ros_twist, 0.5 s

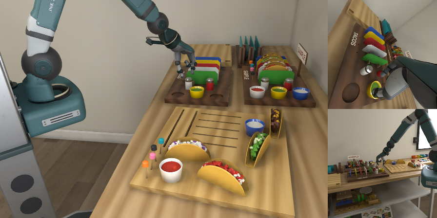R 566 -73 112, 1 -18 -98, 100 9 0, 24, tips 15 19 124, 15 73 126, 7 43 74. Base. Camera -62 -893 495, 47 75 -46, 83 -55 -6

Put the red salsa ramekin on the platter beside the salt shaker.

twist: {linear: {x: -0.134, y: -0.189, z: 0.062}, angular: {x: -0.07, y: 0.01, z: -0.33}}
gripper: {position: 0.024}
thumb: {thumb_x: 0.000, thumb_y: 0.000, thumb_z: 0.000}
index: {index_x: 0.000, index_y: 0.000, index_z: 0.000}
middle: {middle_x: 0.000, middle_y: 0.000, middle_z: 0.000}
cmd_vel: {linear: {x: 0.000, y: 0.000}, angular: {z: 0.000}}
